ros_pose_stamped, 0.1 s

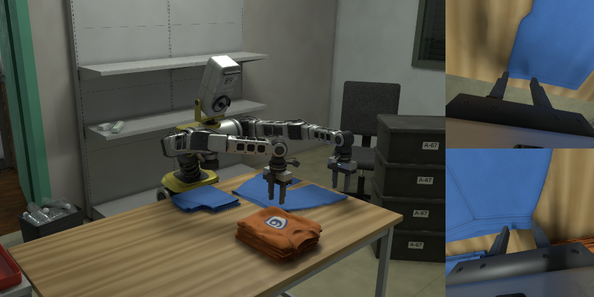R 533 -77 49, 0 0 -100, 100 -1 0, 45. L 625 215 46, 0 0 -100, -100 2 0, 45. Base. Camera 1625 -1318 778, -71 63 -30, 66 75 0
right_pose: {position: {x: 0.5334, y: -0.0770, z: 0.0492}, orientation: {x: -0.712, y: -0.702, z: 0.001, w: 0.001}}
right_gripper: {position: 0.0450}
left_pose: {position: {x: 0.6247, y: 0.2147, z: 0.0465}, orientation: {x: -0.700, y: 0.715, z: 0.000, w: 0.001}}
left_gripper: {position: 0.0452}
base: {forward: 0.0000, left: 0.0000, turn_left: 0.000}

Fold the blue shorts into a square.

right_pose: {position: {x: 0.5328, y: -0.0759, z: 0.0376}, orientation: {x: -0.712, y: -0.702, z: 0.000, w: 0.001}}
left_pose: {position: {x: 0.6248, y: 0.2149, z: 0.0358}, orientation: {x: -0.700, y: 0.714, z: 0.000, w: 0.000}}
base: {forward: -0.0001, left: 0.0000, turn_left: 0.000}
